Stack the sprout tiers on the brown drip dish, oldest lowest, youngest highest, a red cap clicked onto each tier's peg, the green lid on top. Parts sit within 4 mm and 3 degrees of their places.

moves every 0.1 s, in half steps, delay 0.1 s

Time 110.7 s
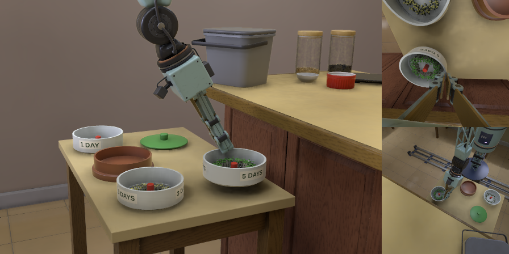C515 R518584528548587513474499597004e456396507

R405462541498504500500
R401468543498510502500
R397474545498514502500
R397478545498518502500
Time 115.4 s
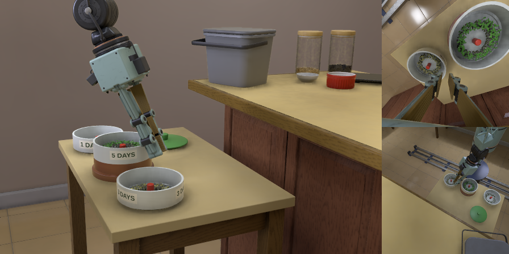C515 R478583512539591489526500596022e444387521

R500504500
hold
hold
R500500500
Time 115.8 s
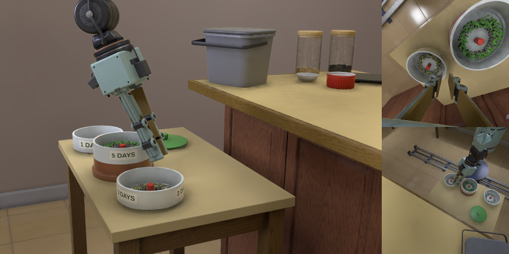C515 R478584512539591490526500597022e446389520

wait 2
R502514498
R504528496498500500500
R506540496
R504540498
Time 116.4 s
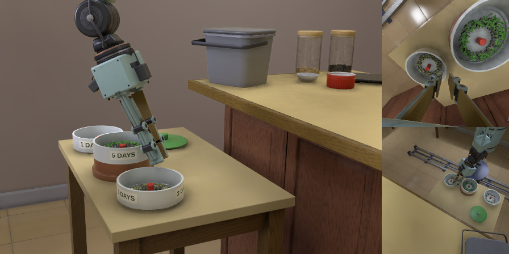C515 R479587511539591489526500597022e447392521

R502532498
R504518500
R502506500
hold
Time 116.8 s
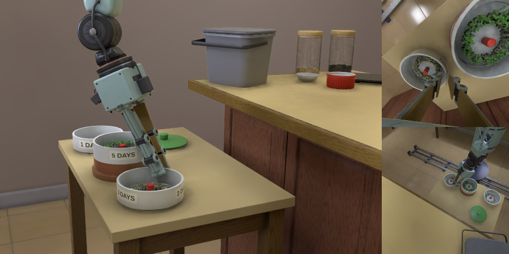C515 R480594511539591489526501597022e450399522

hold
R500498500500500500478
hold
hold
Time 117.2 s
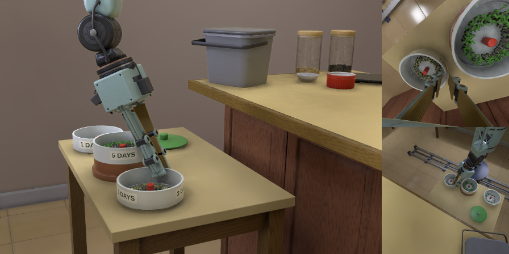C515 R480594511539591489526501597022e450399522

hold
hold
hold
hold
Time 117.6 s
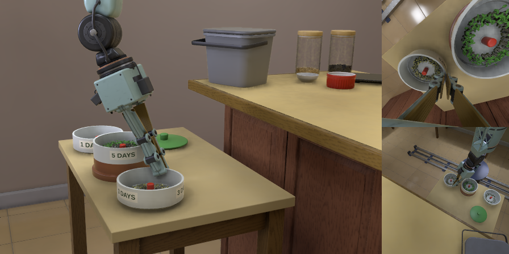C515 R480594511539591489526501597005e450399522

hold
R500494500
R498486500500498500500
R496468504500494500500
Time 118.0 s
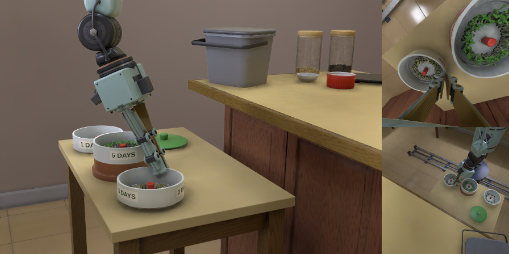C515 R480593511539591489526500597005e450398522

R494450508500490500500
R487430518500486502500
R479418529500482502500
R467416545500478502500
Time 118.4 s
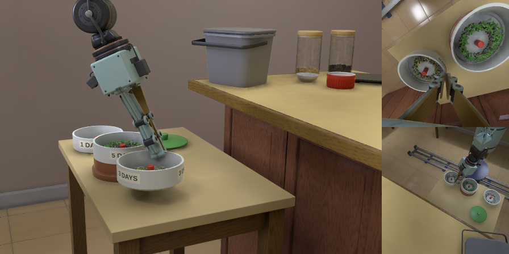C515 R478581514540591493518500598005e446388520

R456424559500476500500
R448438572500474500500
R442454582500474500500
R435470588502474502500
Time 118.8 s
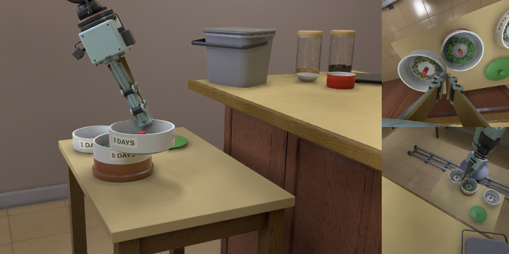C515 R468566527541591500500500600005e432372523

R435486590502474502500
R439504586502476502500
R444516580502476502500
R454524563502480502500
